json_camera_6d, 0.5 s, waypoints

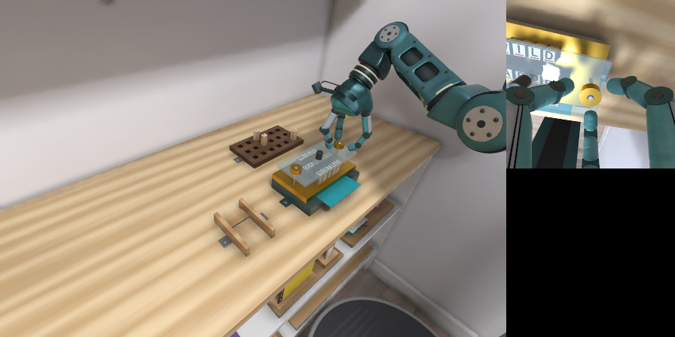R 228 -72 673, -3 77 63, 93 -22 31, 46, tips 0 -31 153, 27 15 152, -27 16 152. Base. Camera 1261, 2 -78 -63
{"arm": {"position": [0.228, -0.072, 0.673], "rotation": [-0.377, -0.593, 0.712, 0.926, -0.219, 0.308], "gripper": 0.046, "thumb": [0.000, -0.031, 0.153], "index": [0.027, 0.015, 0.152], "middle": [-0.027, 0.016, 0.152]}, "base": [0.000, 0.000, 0.000]}

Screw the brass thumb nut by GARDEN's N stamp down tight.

{"arm": {"position": [0.228, -0.072, 0.673], "rotation": [-0.382, -0.586, 0.715, 0.924, -0.220, 0.314], "gripper": 0.038, "thumb": [0.000, -0.026, 0.153], "index": [0.023, 0.013, 0.152], "middle": [-0.023, 0.014, 0.152]}, "base": [0.000, 0.000, 0.001]}
